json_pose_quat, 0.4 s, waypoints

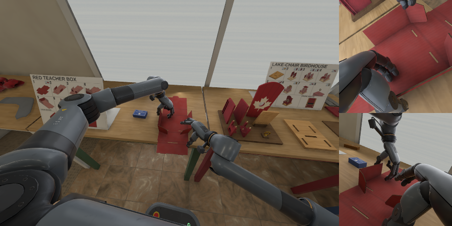R 471 -2 71, 15 50 -85, 88 32 34, 96, tips 17 -12 122, 29 106 123, 6 106 124, -13 40 67. L 618 153 27, -15 26 -95, -17 94 29, 51, tips 17 -12 124, 27 -81 125, 6 -78 124, -13 -40 65. Base. Head 11 46. Camera 127 16 564, 68 14 -72, 20 -98 0
{"right": {"position": [0.471, -0.002, 0.071], "rotation": [0.076, -0.521, -0.809, -0.262], "gripper": 0.096, "thumb": [0.017, -0.012, 0.122], "index": [0.029, 0.106, 0.123], "middle": [0.006, 0.106, 0.124], "ring": [-0.013, 0.040, 0.067]}, "left": {"position": [0.618, 0.153, 0.027], "rotation": [0.061, 0.095, -0.984, -0.140], "gripper": 0.051, "thumb": [0.017, -0.012, 0.124], "index": [0.027, -0.081, 0.125], "middle": [0.006, -0.078, 0.124], "ring": [-0.013, -0.040, 0.065]}, "base": [0.000, 0.000, 0.000], "head": [0.200, 0.799]}

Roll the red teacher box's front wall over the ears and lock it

{"right": {"position": [0.418, -0.044, 0.061], "rotation": [0.164, -0.535, -0.797, -0.228], "gripper": 0.092, "thumb": [0.017, -0.005, 0.124], "index": [0.029, 0.099, 0.125], "middle": [0.006, 0.101, 0.124]}, "left": {"position": [0.617, 0.159, 0.016], "rotation": [0.065, 0.096, -0.981, -0.152], "gripper": 0.053, "middle": [0.006, -0.082, 0.125]}, "base": [0.000, 0.000, 0.001]}
